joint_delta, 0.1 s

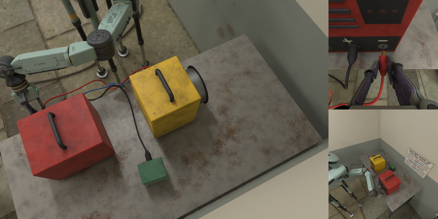R joints 55 108 95 75 104 99 -102, 314 -658 66, 51 -23 -83, -42 -91 0, 22. Torso joints 567. Base. Camera 956 -582 1082, -23 26 -94, 77 63 -1

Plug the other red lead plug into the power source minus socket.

R498500499500500500501478 B500500500
